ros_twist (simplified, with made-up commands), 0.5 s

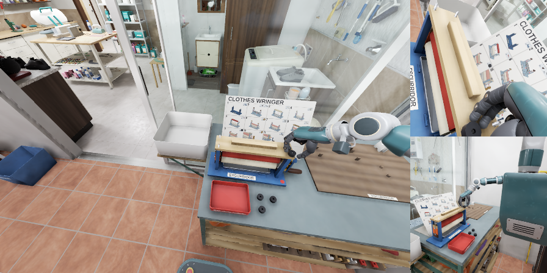R 511 -277 202, 0 0 -100, 69 72 0, 29, tips 15 25 124, 24 69 126, 6 69 125, -10 41 66, -21 39 59. Base. Camera 132 6 633, 69 10 -72, 14 -99 0

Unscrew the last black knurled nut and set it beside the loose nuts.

twist: {linear: {x: -0.002, y: 0.002, z: 0.000}, angular: {x: 0.01, y: 0.02, z: -1.40}}
gripper: {position: 0.029}
thumb: {thumb_x: 0.000, thumb_y: 0.000, thumb_z: 0.000}
index: {index_x: 0.000, index_y: 0.000, index_z: 0.000}
middle: {middle_x: 0.000, middle_y: 0.000, middle_z: 0.000}
ring: {ring_x: 0.000, ring_y: 0.000, ring_z: 0.000}
little: {little_x: 0.000, little_y: 0.000, little_z: 0.000}
cmd_vel: {linear: {x: 0.000, y: 0.000}, angular: {z: 0.000}}
